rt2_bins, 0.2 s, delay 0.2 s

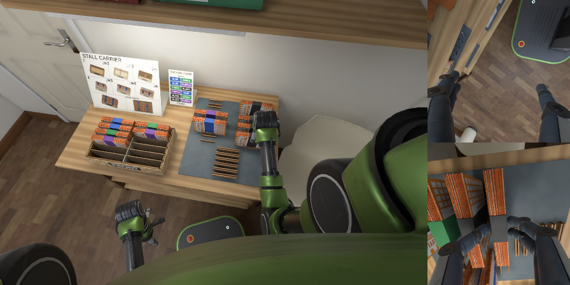R 480 -325 118, 0 0 -100, -91 42 0, 29, tips 0 -24 145, 12 23 146, -12 23 147. L 223 236 -14, 17 2 -98, -98 -10 -17, 126, tips 0 75 145, 12 -74 147, -12 -74 147. Base. Head -15 62. Camera 93 -17 904, 45 -12 -88, -26 -97 0

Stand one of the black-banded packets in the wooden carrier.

0 128 128 128 128 128 128 244 128 136 125 128 123 126 128 122 126 128 128 128 128 128 128 0 128 128 128 128 128 128 128 128 128 128 128 128 128 128
